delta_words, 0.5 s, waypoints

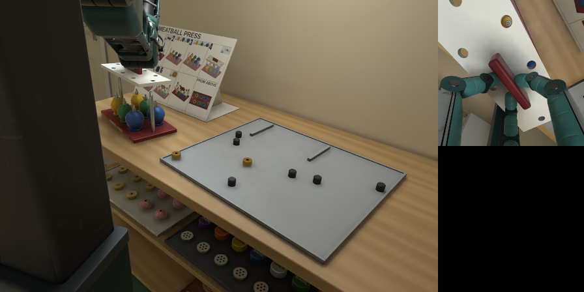R -260 264 1032, 0 100 0, 92 0 -39, 22, tips 0 -23 150, 13 7 152, -17 10 150. Base. Camera 468, 2 47 88, 100 -3 0

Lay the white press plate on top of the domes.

R left 3 down 10 near 4 tipaway 2 cw 2 tipright 2 close 14t500504498i486492491m510494495 B500500500
